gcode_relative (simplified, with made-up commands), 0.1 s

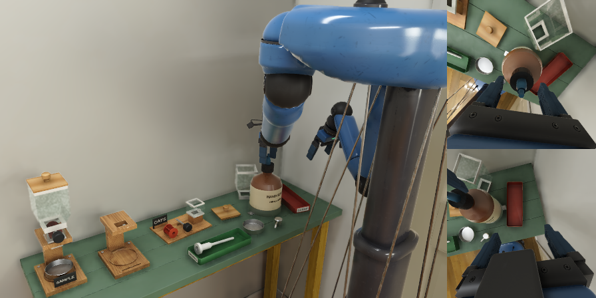R 389 -349 277, 41 -8 -91, -8 -100 5, 94. L 533 -195 243, -1 1 -100, 27 -96 -1, 72. Base. Camera -544 894 841, 74 -58 -35, -61 -79 3

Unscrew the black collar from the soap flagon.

T2 G91 G1 X-0.5 Y0.4 Z-9.1 A-0.5 B-0.1 C-3.0 S71.9
